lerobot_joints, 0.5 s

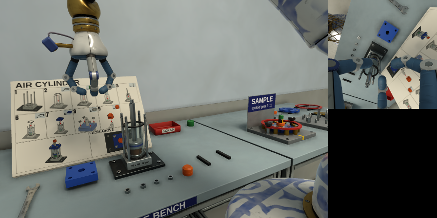R joints -12 32 26 72 -14 78 43, 521 254 1076, 1 1 -100, 100 -9 1, 39, tips 0 -29 133, 23 13 133, -23 13 133. Torso joints 527. Base. Camera 25 334 1126, 85 -49 -20, -51 -86 -4
{"j1.pos": -12.4, "j2.pos": 32.0, "j3.pos": 26.2, "j4.pos": 72.2, "j5.pos": -13.7, "j6.pos": 78.3, "j7.pos": 42.8, "grip.pos": 27, "thumb_x.pos": 0.0, "thumb_y.pos": -29.3, "thumb_z.pos": 132.8, "index_x.pos": 22.7, "index_y.pos": 13.0, "index_z.pos": 132.6, "middle_x.pos": -23.0, "middle_y.pos": 12.9, "middle_z.pos": 132.6, "t1.pos": 527.1, "forward.pos": 0.0, "left.pos": 0.0, "turn_left.pos": 0.0}

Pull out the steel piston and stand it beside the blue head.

{"j1.pos": -1.1, "j2.pos": 24.7, "j3.pos": 24.7, "j4.pos": 85.6, "j5.pos": -10.5, "j6.pos": 72.0, "j7.pos": 32.1, "grip.pos": 18, "thumb_x.pos": 0.0, "thumb_y.pos": -25.1, "thumb_z.pos": 131.9, "index_x.pos": 16.9, "index_y.pos": 9.9, "index_z.pos": 130.5, "middle_x.pos": -17.1, "middle_y.pos": 10.2, "middle_z.pos": 130.5, "t1.pos": 527.1, "forward.pos": -0.1, "left.pos": 0.0, "turn_left.pos": 0.0}
